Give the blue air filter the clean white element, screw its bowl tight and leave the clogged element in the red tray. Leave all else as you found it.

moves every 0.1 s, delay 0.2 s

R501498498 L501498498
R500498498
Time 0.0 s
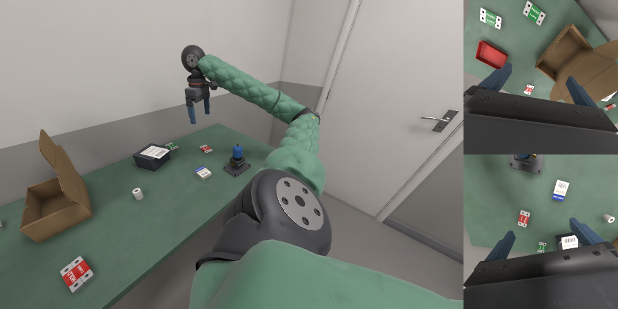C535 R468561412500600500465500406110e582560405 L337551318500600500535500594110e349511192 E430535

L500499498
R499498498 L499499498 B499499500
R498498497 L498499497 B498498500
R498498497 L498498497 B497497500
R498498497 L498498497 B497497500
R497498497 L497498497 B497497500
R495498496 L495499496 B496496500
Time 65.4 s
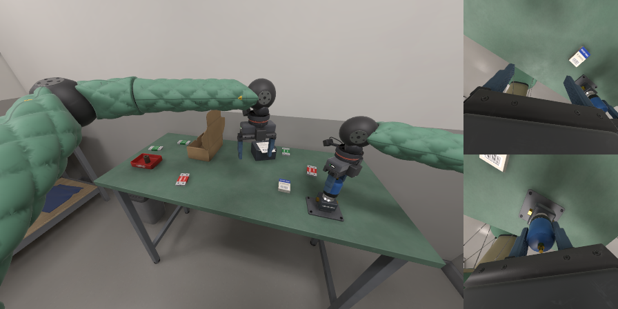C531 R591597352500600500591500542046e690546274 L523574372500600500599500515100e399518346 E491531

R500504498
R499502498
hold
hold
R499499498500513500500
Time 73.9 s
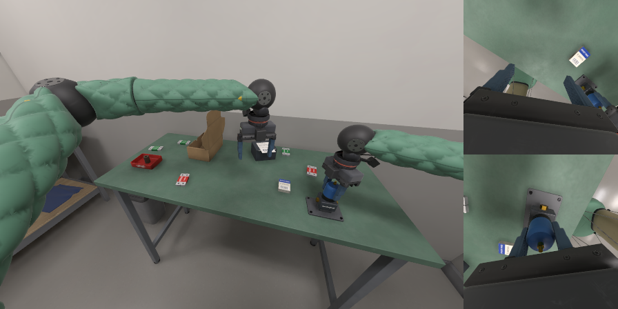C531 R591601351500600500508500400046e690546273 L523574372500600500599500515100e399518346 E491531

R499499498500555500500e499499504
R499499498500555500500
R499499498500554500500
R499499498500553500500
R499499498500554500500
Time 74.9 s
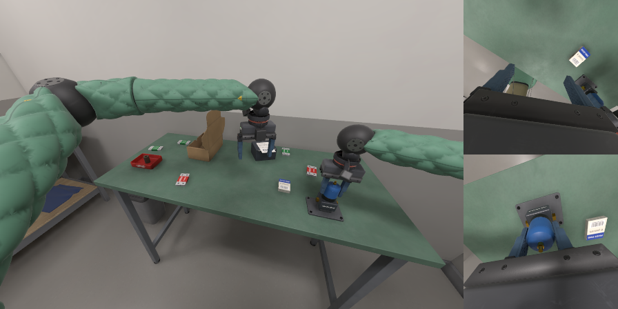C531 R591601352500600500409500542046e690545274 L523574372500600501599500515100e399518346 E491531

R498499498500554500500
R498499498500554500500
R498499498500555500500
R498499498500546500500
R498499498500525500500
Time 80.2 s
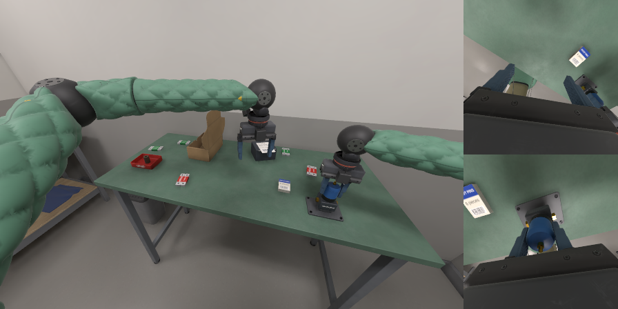C531 R591601351500600500593500462045e690546274 L523574372500600500599500515100e399518346 E491531

R499498499500553500500
R499498499500554500500
R499498499500554500500
R499498498500554500500
R499498498500555500500
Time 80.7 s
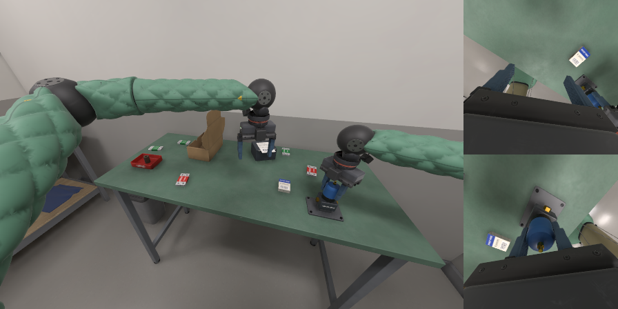C531 R591601352500600500523500403045e690545274 L523574372500600501599500515100e399518346 E491531

R499498498500555500500e499500504
R499498498500554500500
R499498498500554500500
R499498498500554500500
R499498498500555500500
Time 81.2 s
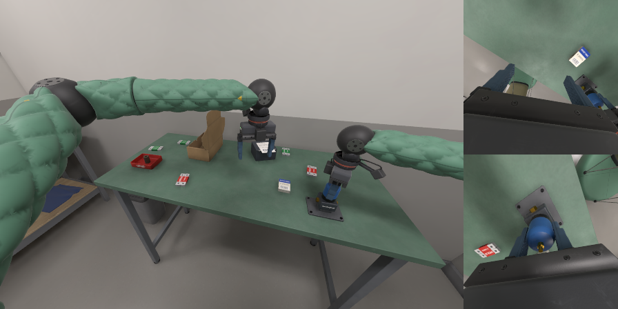C531 R591602351500600500428500431045e690545273 L523574372500600500599500515100e399518346 E491531

R499498498500553500500
R499498498500553500500
R499498498500554500500
R499498498500555500500e499500504
R498498498500555500500
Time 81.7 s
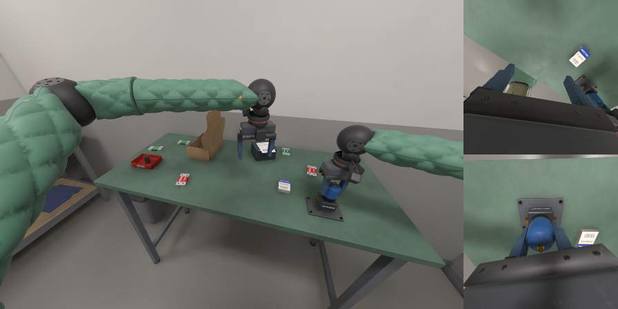C531 R591602352500600500403500526045e690545273 L523574372500600500599500515100e399518346 E491531

R498498498500553500500
R498498498500554500500
R498498498500555500500
R498498498500554500500
R498498498500549500500
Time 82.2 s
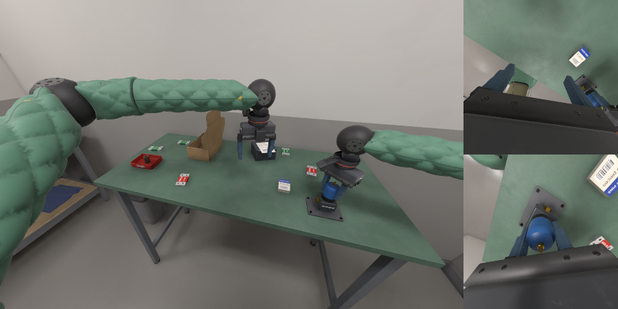C531 R591602352500600500464500593045e690545274 L522574372500600501599500515100e398518346 E491531

R498498498500530500500
hold
hold
R499498499500500500500
hold
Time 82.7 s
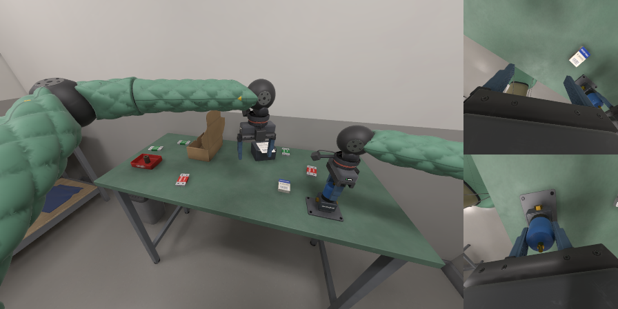C531 R591602351500600500521500598045e690545274 L522574372500600500599500515100e398518346 E491531

hold
hold
hold
R499498499500500500500
hold
hold
hold
R499498499500500500512
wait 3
R500499498500493500500
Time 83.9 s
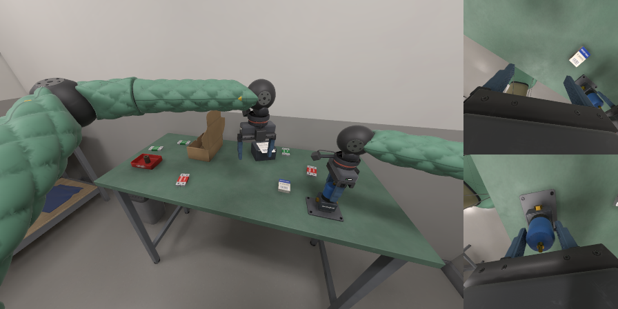C531 R591602352500600500521500598057e690545274 L523574372500600500599500515100e399518346 E491531

R499499498500474500500
R498498498500457500500
R498498499501450500500
R499498499501448500500
R499498498500446500500
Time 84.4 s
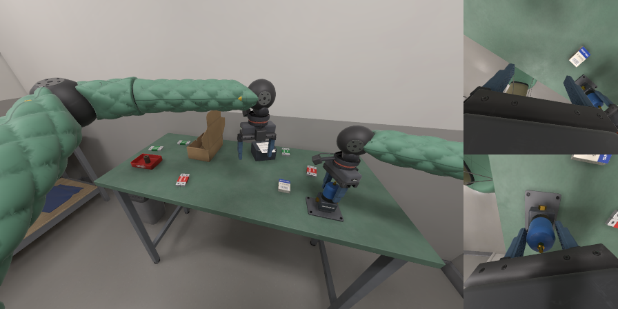C531 R591602351500600500476500597057e690545273 L523574372500600501599500515100e399518346 E491531

R499498498500446500500e498497504
R499498499500446500500
R500498499500447499500
R500498499500446499500
R499499499500446500500e499499504
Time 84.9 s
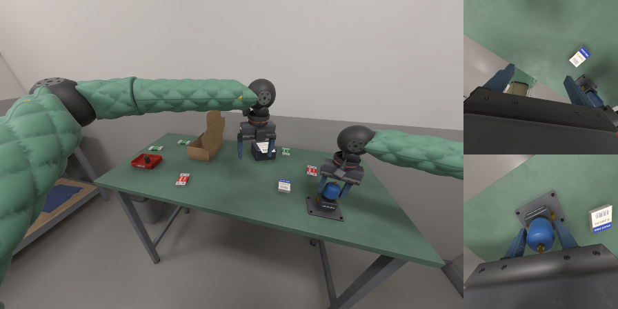C531 R591601351500600500408500539057e690545273 L523574372500600500599500515100e399518346 E491531

R499499499500445500500
R499499498500446500500
R499498498500446500500
R499498499500446500500
R499498499500446500500
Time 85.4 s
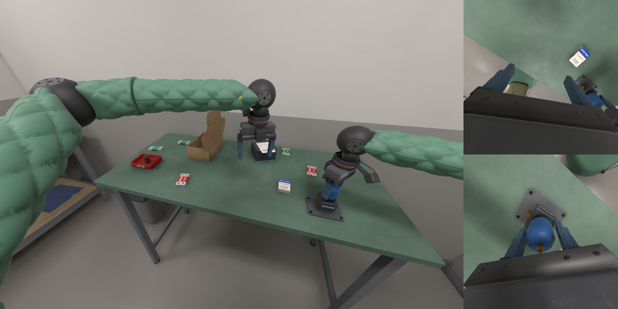C531 R591602351500600500426500432057e690545273 L523574372500600500599500515100e399518346 E491531

R499498499500447500500
R500498499501446500500e499500503
R500498498501446500500
R499499498500445499500
R499498499500445499500
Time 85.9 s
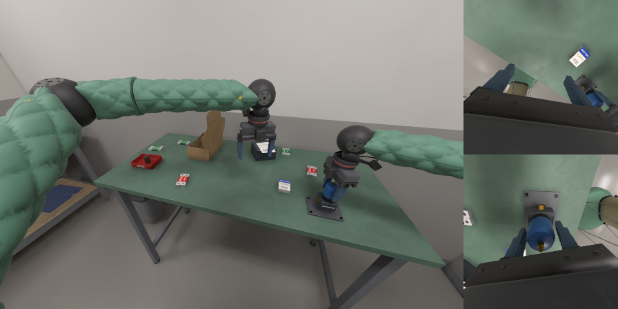C531 R591602352500600500520500402057e690546273 L523574372500600500599500515100e399519346 E491531

R499498499500445500500
R499498498500450500500e499501503
R499498498500469500500
hold
hold
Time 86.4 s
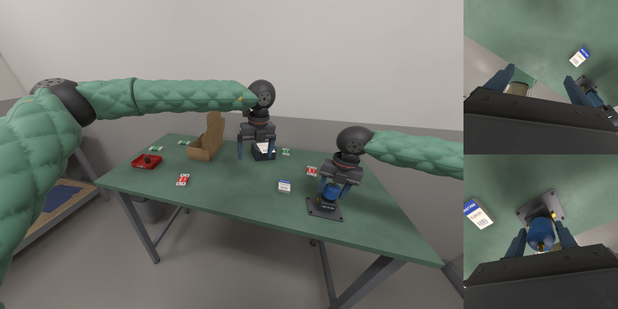C531 R591602351500600500592500461057e690545274 L523574372500600501599500515100e399519346 E491531

R499499499500500500460
R499499499500500500460
R500498499500500500460
R500498499500500500460
R499498499501500500490
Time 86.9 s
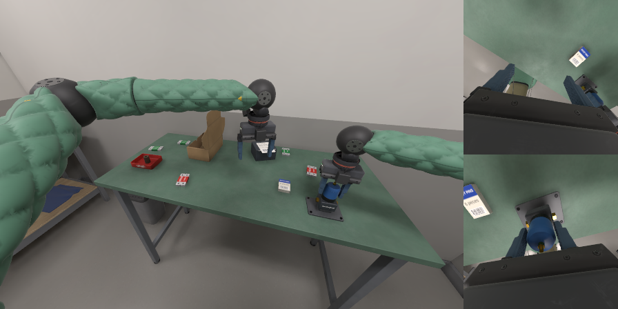C531 R591602351500600500594500465046e690545274 L523574372500600501599500515100e399518346 E491531

R499498499501500500490
R499498499500504500490
R499498499500523500500
R499498499500544500500
R499498499500552500500
R499498499500554500500
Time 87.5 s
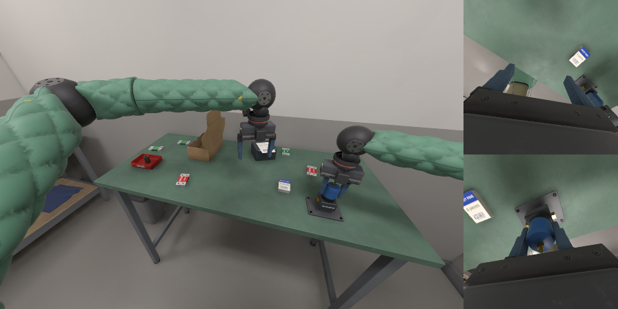C531 R591602351500600500587500451045e690545274 L523574372500600501599500515100e399518346 E491531

R499498499500554500500
R499498499500553500500
R499498498500554500500e500499502
R499498498500554500500
R499498498500554500500
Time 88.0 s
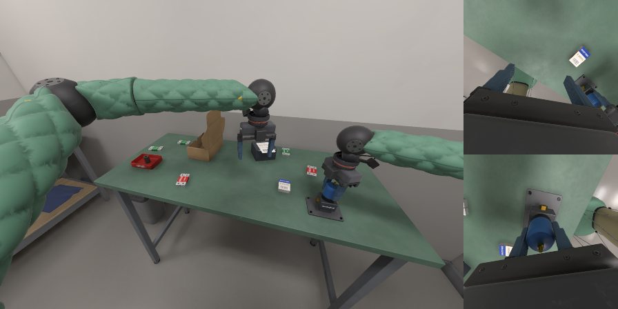C531 R591602352500600500505500400045e690544274 L523574372500600500599500515100e399518346 E491531

R499498498500553500500
R499498498500554500500
R499498498500553500500e499499504
R499498498500554500500
R499498498500555500500
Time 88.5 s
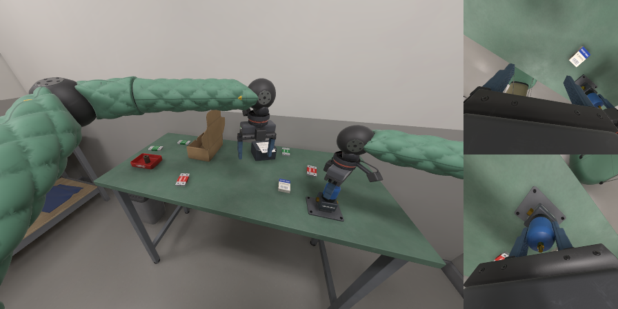C531 R591602352500600500412500453045e690545273 L523574372500600501599500515100e399518346 E491531

R499498498500553500500
R499498498500554500500
R498498498500553500500
R498498498500552500500
R498498498500547500500
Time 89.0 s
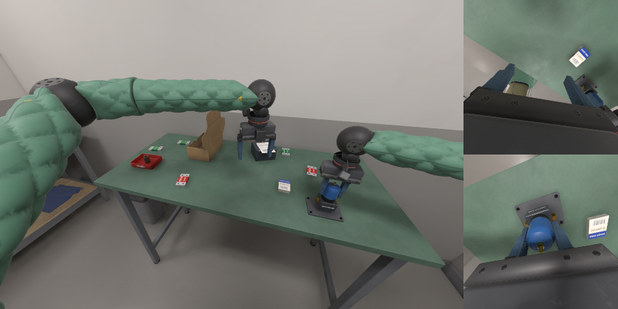C531 R591602352500600500410500544045e690545273 L523574372500600500599500515100e399518346 E491531

R498498498500539500500e499500504
R498498498500534500500
R498498498500530500500
R498498498500528500500
R498498498500527500500
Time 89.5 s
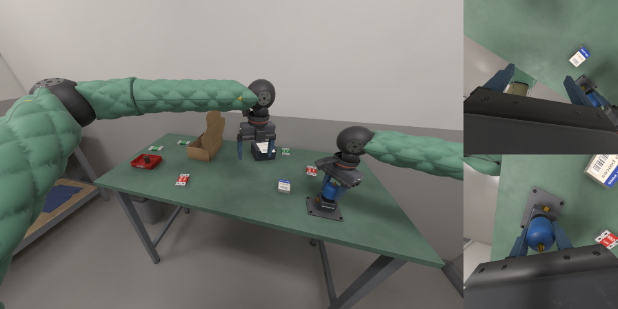C531 R591602352500600500476500597045e690545273 L522574372500600500599500515100e398518346 E491531

R498498498500525500500
R499498498500522500500
R500498498500514500500
hold
hold
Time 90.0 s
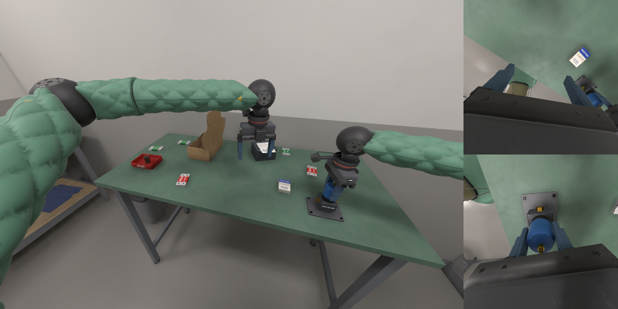C531 R591602351500600500518500598045e690545273 L523574372500600500599500515100e399518346 E491531

R500498498500500500500
hold
hold
hold
R500498498500500500521
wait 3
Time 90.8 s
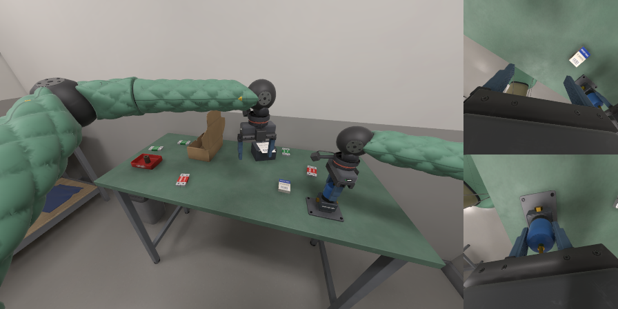C531 R591602351500600500520500598046e690545273 L523574372500600500599500515100e399518346 E491531

R499498499500499500505
R499486499500497500500
R499470499500494500508
R500457499500491500500
R501451498500489499509
